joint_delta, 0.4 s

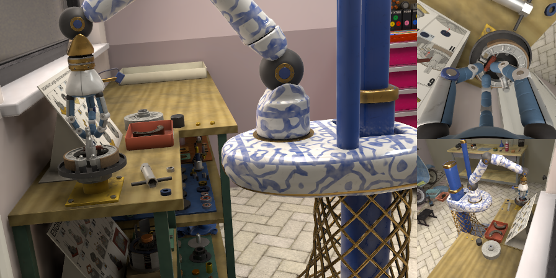R joints 4 29 18 92 -10 61 -73, 542 78 943, 0 -1 -100, -1 100 -1, 15, tips 0 -15 146, 14 8 147, -14 8 147. Torso joints 479. Camera 325 1209 1225, -5 -96 -28, -99 8 -7

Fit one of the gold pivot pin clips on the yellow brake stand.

R500501500499500502500565t500458506i537521505m463522505
